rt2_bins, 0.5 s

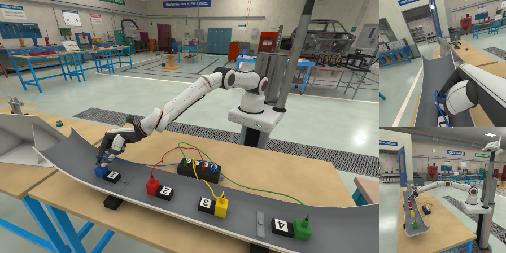R 999 -250 106, 73 1 -68, 2 -100 1, 0, tips 24 51 177, 23 80 178, 9 64 89, -15 61 80, -31 59 73. Base. Camera 1200 372 580, -68 -55 -48, -63 77 2

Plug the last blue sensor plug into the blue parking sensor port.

0 127 129 119 128 128 128 254 128 128 128 128 128 128 128 128 128 128 128 128 128 128 128 128 128 128
